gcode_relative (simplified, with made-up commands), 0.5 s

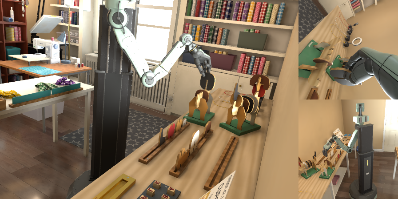R 68 591 346, 44 28 -86, -54 84 0, 3, tips 20 44 148, 30 66 150, 8 66 150, -13 51 67. Base. Camera 1537 -10 632, -94 16 -31, 13 99 11

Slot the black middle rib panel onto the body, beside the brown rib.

G91 G1 X-88.9 Y20.0 Z1.0 A0.2 B0.3 C17.6 S0.0
